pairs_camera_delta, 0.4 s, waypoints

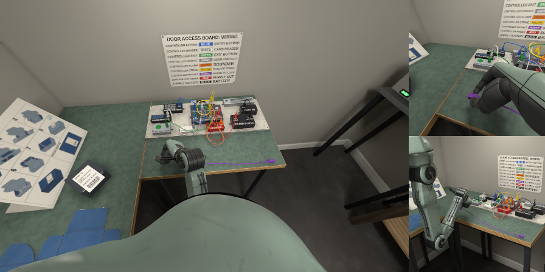R -195 107 729, -56 56 61, -9 -77 63, 2, tips 20 42 148, 22 71 149, 9 54 75, -13 52 67. Base. Head 14 53. Camera 1568, 0 -60 -80

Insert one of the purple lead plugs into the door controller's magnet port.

position x=+36 y=-79 z=-11 rotation rx=+2.0 ry=+11.3 rz=-8.9 grip=-2 thumb thumb_x=+2 thumb_y=+12 thumb_z=-4 index index_x=+2 index_y=-11 index_z=-4 middle middle_x=+0 middle_y=+0 middle_z=+0 ring ring_x=+0 ring_y=+0 ring_z=+0 | base forward=+0 left=+0 turn_left=+0.0 | head pan=-0.1 tilt=+0.0
